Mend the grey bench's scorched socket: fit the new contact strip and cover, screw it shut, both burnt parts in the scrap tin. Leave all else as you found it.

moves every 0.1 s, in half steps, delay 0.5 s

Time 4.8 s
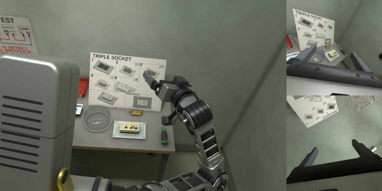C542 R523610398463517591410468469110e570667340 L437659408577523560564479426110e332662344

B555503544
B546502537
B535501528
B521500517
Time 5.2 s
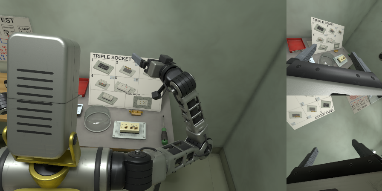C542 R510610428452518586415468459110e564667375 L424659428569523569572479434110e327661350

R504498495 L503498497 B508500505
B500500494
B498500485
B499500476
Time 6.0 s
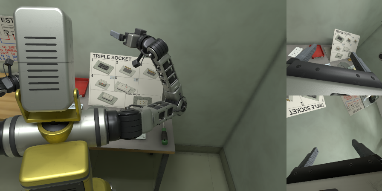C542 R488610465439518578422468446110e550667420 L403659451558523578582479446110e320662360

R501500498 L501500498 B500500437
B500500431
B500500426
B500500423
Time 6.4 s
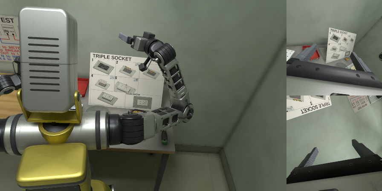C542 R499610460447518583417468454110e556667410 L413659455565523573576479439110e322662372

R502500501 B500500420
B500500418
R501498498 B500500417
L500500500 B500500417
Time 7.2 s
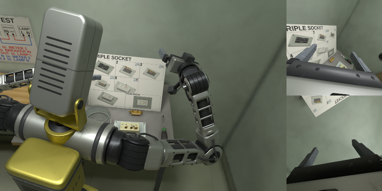C542 R541610429485518597406468492110e573667360 L461659460589523540544479413110e343662421

B500500434
B500500440
B500500447
B500500454
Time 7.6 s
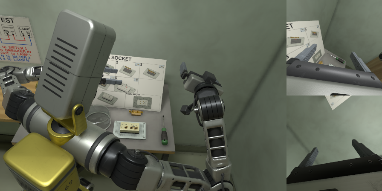C542 R559610404509518598406468515110e573667329 L488659453596523517522479405110e364662445

L499500502 B500500463
R500500503 B500500471
B500500480
L499500502 B500500489
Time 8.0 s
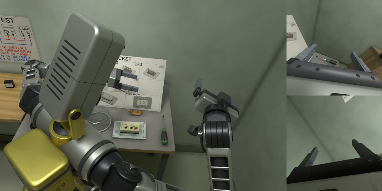C542 R568610381529518594411468533110e567667305 L508659443597523498503479402110e386662459

R499500502
hold
hold
hold
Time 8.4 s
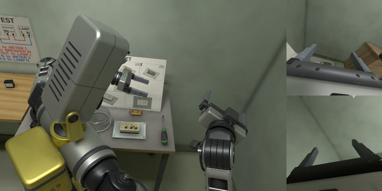C542 R571610367539518590416468543110e561667291 L519659435596523486491479403110e399662466

hold
R495520503497492513460 L519514514502502501460
R490542505490484526460 L542528528502502501460
R491552508488480532460 L559542541503504503460
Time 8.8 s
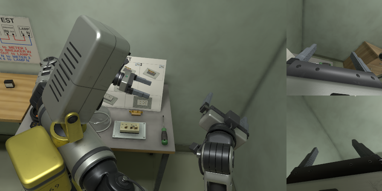C542 R571610365541518589417468545110e560667289 L520659434596523485489479403110e401662467

R489550506491480532489 L567550548503504503489
R488548508491480532500 L573552550504504501500
R489546506489482530500 L571552546506504502500
R492536503490486523500 L553544530506504502500
R493524502494490516500 L532532512503504503500e531492504
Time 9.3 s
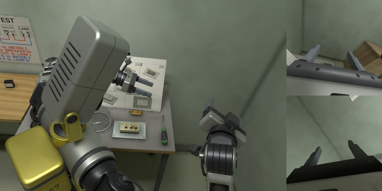C542 R570614365534524591417462541071e560668290 L525662437596524484489480403072e404663467

R493516502496492510500 L521526503503504503500e526466510
R496516502496494510500 L521524503e527438515
R496518502495494512500 L523524501503502503500e535424515
R496518502495494512500e499504502 L522522493503504503500e545408510
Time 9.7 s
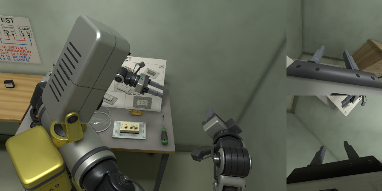C542 R568625367514536592423446533060e558672290 L540673447595526481486482403061e416665468

R496516502496494510500e499508507 L519518482503508503500e555394501
R497514500498494509500 L508514488505508504500e556384491
R497514500498494509500 L494506510508506507500e543386482
R494514500498494509500 L491504519510504506500e529420483
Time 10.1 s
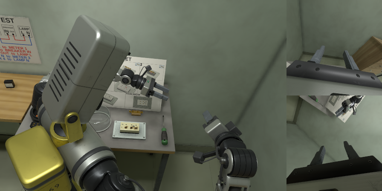C542 R566629367504540591426439530060e558674291 L546679449594528479483485403061e423659470

R495514503496494510500 L495506509510506506500e519458487
R496514502496494510500 L501510498508508507500e519478490
R493524502494490516500 L502512494511514509500e530470484
R490536502492484525500 L505518491518520513500e544456474
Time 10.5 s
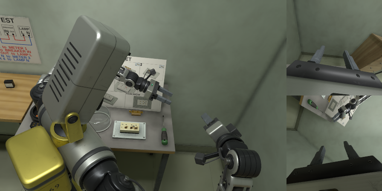C542 R566633367497543590430434529060e557675292 L550683446592529475478487403061e434637471

R489544504489480530500 L505520488522524514500e550456470
R488546505488480532500e492506488 L503522487524524515500e542470473
R486544504489480530500e493504483 L502522486524524515500e533484481
R486544501489482530500 L502520486522524514500e530492484
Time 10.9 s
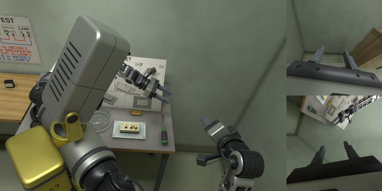C542 R565636368490544589434430527060e557677292 L549684448590535473475492404061e439625468

R487544502489482530500 L500520484521524516500e531492482
R487542502488480532500e497504495 L500522484522526517500e530492481
R487542502488480532500e497500492 L499522483524526515500e531494479
R489540501489482530500 L497522482522524514500e531494479
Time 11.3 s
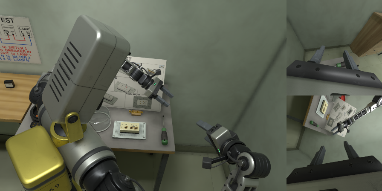C542 R562644369469546583446420525060e555679292 L549688446581548465459503409061e448617462

R493526502494488522500 L497522482522524514500e533494478
R497510500 L497522482522524514500e531494477
L496520480524524515500e532494475
L496520480524524515500e534496474
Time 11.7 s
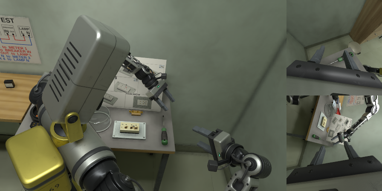C542 R559653369447543573462411525060e554681292 L550692443568562461443511419061e454616459

L497520479522526514500e533496471
L497522479521526516500e532498470
L496520480521524516500e533502471
L496518480522524514500e531502471
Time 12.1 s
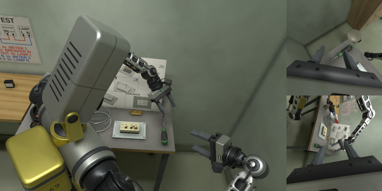C542 R558659369435537566474407526060e553683293 L549697439553575461428517433061e461614454

L496520480522524514500e531504471
L497520482522526514500e531508471
L496518483522526514500e531510471
L496518483524524515500e529510470
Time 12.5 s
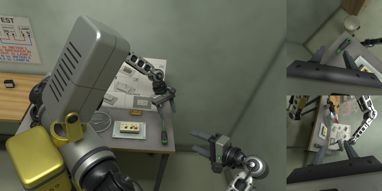C542 R558659369435537566474407527060e553683292 L548701435537587467415518451061e468614448

L496518483524524515500e528514471
L496518483522524514500e528518474
L498518485522524514500e528518471
L498518485522524514500e526518470
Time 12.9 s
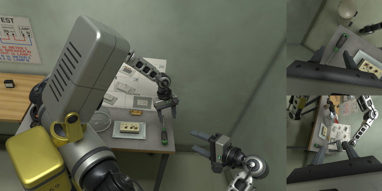C542 R558659369435537566474407527060e553683292 L548705431522595476406515470061e474615442

L498512487515516510500e518514479
L500504494
hold
hold
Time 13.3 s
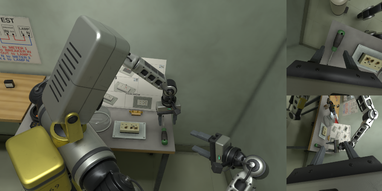C542 R558659369435537566474407527060e553683292 L547709427508599490401507490061e480618436

hold
L498526499500502500500e501522511
L497550500500504500500e503546521
L497560500e503554521
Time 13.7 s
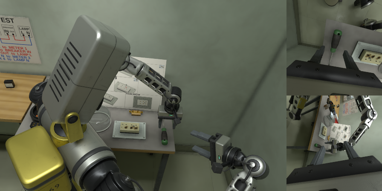C542 R558659369435537566474407527060e553683292 L546712425500600500400500502061e484620432

L498552499e502548515
R500500500 L498542499e499540513
L498534499e498534511
L500532500e498532509
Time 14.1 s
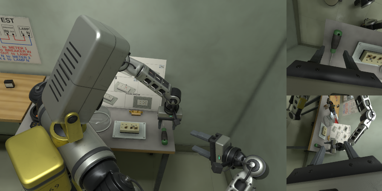C542 R558659369435537566474407527060e553683292 L546715425500600500400500503061e484622433

L500530500e498534509
L500518500500502500500
hold
hold
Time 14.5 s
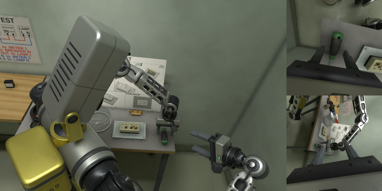C542 R558659369435537566474407527060e553683292 L546725425500600500400500504061e485633436

L500500500500500500460
L500500500500500500460
L500500500500500500460
L500500500500500500490
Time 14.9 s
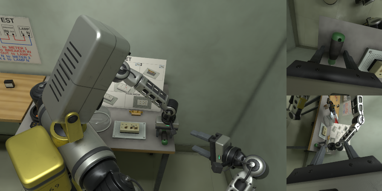C542 R558659369435537566474407527060e553683292 L546730425500600500400500504061e485639438

L500500500500500500490
L500500500500500500490
hold
hold
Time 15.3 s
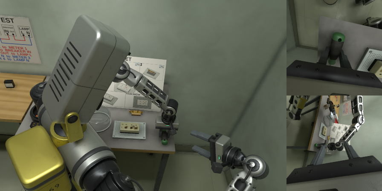C542 R558659369435537566474407527060e553683292 L546730425500600500400500504032e485639438

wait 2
L500476500e492496512
L498452499500498500500e484480518
L489436498497490497500
L474436493493482496500
L463436491490474496500
R497500503 L457438489487468497500
R483506520 L454438489487466497500
R464510541 L453438490487466497500
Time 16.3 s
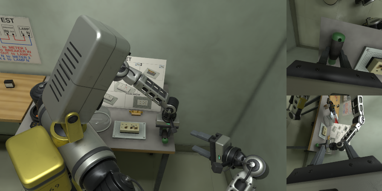C542 R558659369435537566474407527060e553683292 L546725425500600500400500504032e483637440

R447516560 L454438489486468495500
R438518571 L454438489486468495500e441450522
R433520577 L454438489487466497500
R430518577 L455438490487466497500
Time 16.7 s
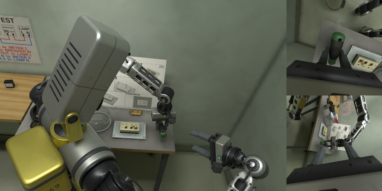C542 R558659369435537566474407527060e553683293 L539712423504600494401503486032e475626447

R431518575 L455438490487468497500
R434518575e488522553 L455438490487468497500
R443516565e486520549 L458442490487470497500
R455512551e490514539 L464452492490474496500
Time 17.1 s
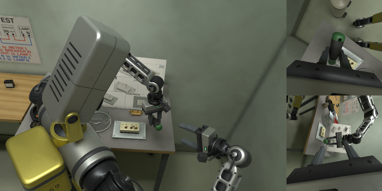C542 R550662379435537566474407527060e552687298 L530700421510599486407504465032e462615453

R475506529e494506522 L480472496494484498500
L493490499
hold
hold
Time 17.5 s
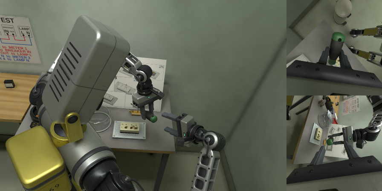C542 R533666397435537566474407527060e550691308 L519685418518596480420502440032e448606456

hold
B500500501
B500500508
B500500520
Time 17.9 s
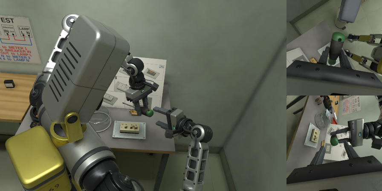C542 R527668404435537566474407527060e549693313 L514679417523595478429501430032e439603457

R499500502 B500500535
B500500549
L499500502 B500500560
R499500502 B500500567
B500500572
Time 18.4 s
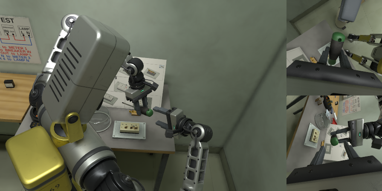C542 R526668405434537565474407526060e549693314 L513679418523595478430501429032e438603457

B500500574
B500500573
R500500500 B500500568
B500500561
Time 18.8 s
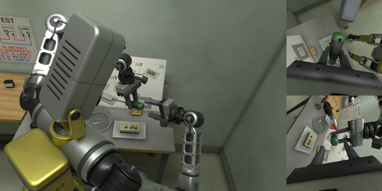C542 R516668417425537554470407522060e552693328 L501679428526595482441501419032e424603455

B500500550
B500500537
R501500498 B500500523
hold
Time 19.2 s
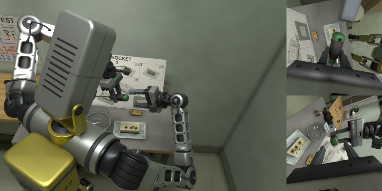C542 R499668430415537537466407515060e554693351 L482679437530595488460501408032e401603447

R504500498 L503498500
R503500500
hold
hold
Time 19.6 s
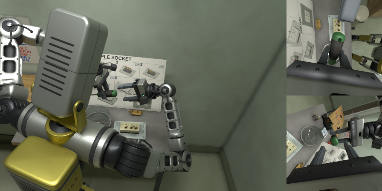C542 R487668436411537525464407510060e552693367 L470679441531595492473501404032e386603439

hold
hold
R480508504500502500500
R460516510501502498500
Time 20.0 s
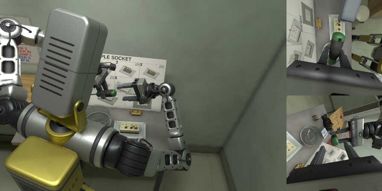C542 R487668436410537524464407510060e552693369 L469679441531595492473501404032e385603438

R450520512501502498500
R451518513503502500500
R455518511
R458518511
R460518513
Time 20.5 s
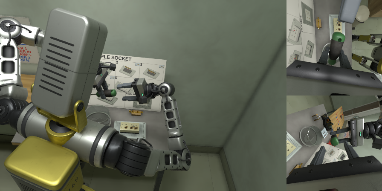C542 R486669437411537525464407510060e551693369 L469679441531595492473501404032e385603438

R463516512
R476510509
hold
hold
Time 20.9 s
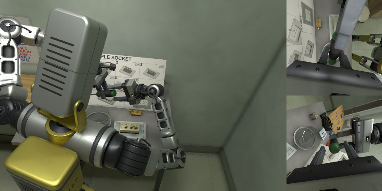C542 R475673439411537526464407509060e546696372 L469679441531595492473501404032e385603438

R501500498500502500460
R501500498500500500460
R500500500500500500460
hold
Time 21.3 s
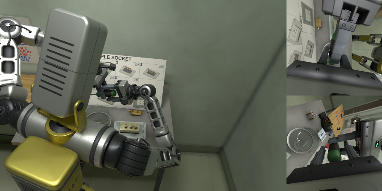C542 R468676441411537526464407509060e543697374 L469679441531595492473501404032e385603438

hold
hold
L500500500500500500530
hold
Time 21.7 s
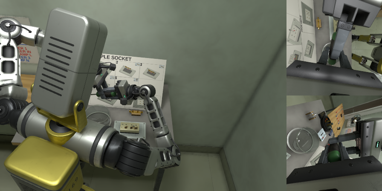C542 R468676441411537527464407509029e543697374 L469679441531595492474501404032e385603438

hold
hold
hold
hold
L494482500
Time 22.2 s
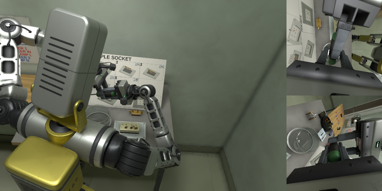C542 R468676442411537527464407509029e543697374 L469679441531595492474501404053e385603438

R503500500497502497500 L487462502
R515500495479508490500 L485454502
R529500491463514481500 L486458504
R538498490456520477500 L493474502
R539498492456524475500e522456530
R539498489456526475500 L500500500
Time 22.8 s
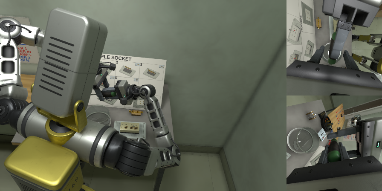C542 R468676442411537527464407509029e543697374 L469677441531595492474501404062e384603437

R539498489459528474500 L501504498500500497508
R539496489461530474500 L511524494498496487500
R539496489461532474500 L521546489497492476500
R540496490463534473500e521438521 L529560485495490469500e487526512
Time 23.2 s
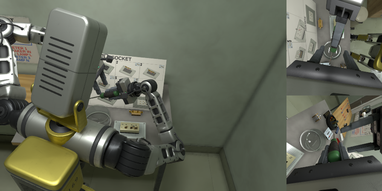C542 R473676440419553525455417533029e547691378 L466669442531595492474501404062e380601435

R540496490466534473500e531424516 L531562482495488466500e490528515
R542494489470536471500e533416511 L531564482496488465500e492542522
R540494487473538471500e526418507 L529562483496488465500e495550524
R535494491477534475500e519430506 L524552484495490469500e499544523
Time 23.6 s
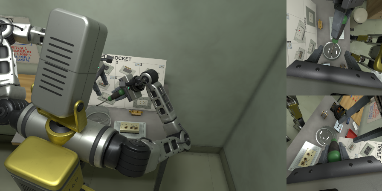C542 R481676438436574520452441565029e551681383 L467671441535593492475501403070e379602436

R531496492483530477500e513442503 L520544486495492472500e500548521
R528496492486526480500e509446502 L520542486495494475500e487576524
R526496491487528478500e506446502 L522542484495492475500e472620523
R528496492486530477500 L522544487497490473500
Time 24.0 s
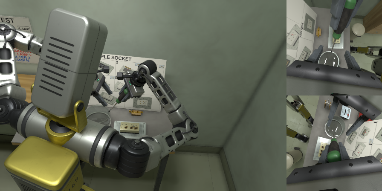C542 R490675435458590513463470588029e557666387 L474684438556582493483503401070e377610439

R531498492487532475500e502442501 L522544490497490473500
R528506492490528478500e504438495 L521546492498490472500
R525516493493524481500e502450494 L518542492497490473500
R515534495496514489500e502476494 L508528497498494485500
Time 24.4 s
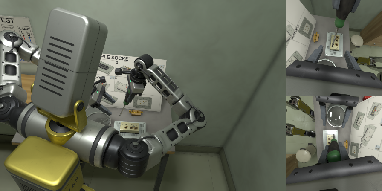C542 R497674434477597507481488597029e560652388 L479695435572569494490503401070e376622445

R506542500e505502494 L503510500500498494500
R501528498500500500500e501506498
hold
hold
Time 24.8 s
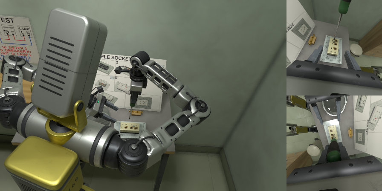C542 R503674432495600502502498600029e560640388 L484704432585553498497501400070e370652445

R500500500
hold
hold
hold
